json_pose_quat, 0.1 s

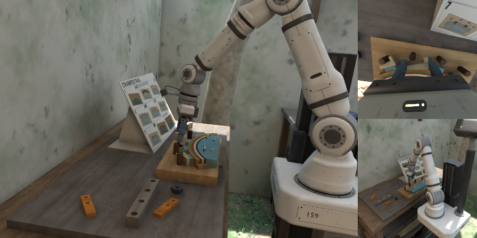R -76 -468 123, 4 -13 -99, -95 -31 0, 55. Base. Camera 963 -255 457, -95 -20 -25, -23 97 7
{"arm": {"position": [-0.076, -0.468, 0.123], "rotation": [0.040, 0.806, -0.588, 0.057], "gripper": 0.055}, "base": [0.000, 0.000, 0.000]}

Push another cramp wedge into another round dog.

{"arm": {"position": [-0.077, -0.468, 0.114], "gripper": 0.045}}
